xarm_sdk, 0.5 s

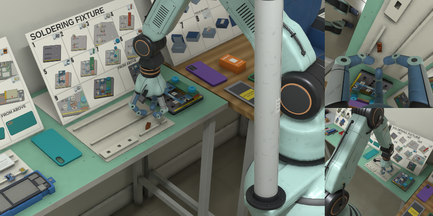R 436 84 839, 0 -1 -100, 100 5 0, 23, tips 0 -20 133, 17 10 133, -17 10 133. Base. Camera -574 972 1841, 59 -55 -59, -68 -74 1
arm.set_servo_cartesian([436.4, 84.2, 838.5, -179.9, 0.3, 92.7])
arm.set_gripper_position(141)
arm.move_thumb(0.0, -19.7, 132.9)
arm.move_index(16.9, 9.9, 132.6)
arm.move_middle(-17.2, 10.0, 132.6)
base.move(0.0, 0.0, 0.0)

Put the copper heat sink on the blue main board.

arm.set_servo_cartesian([426.5, 102.2, 832.1, -179.6, 0.0, 93.5])
arm.set_gripper_position(143)
arm.move_thumb(0.0, -20.3, 132.9)
arm.move_index(16.8, 9.8, 132.8)
arm.move_middle(-17.7, 9.8, 132.5)
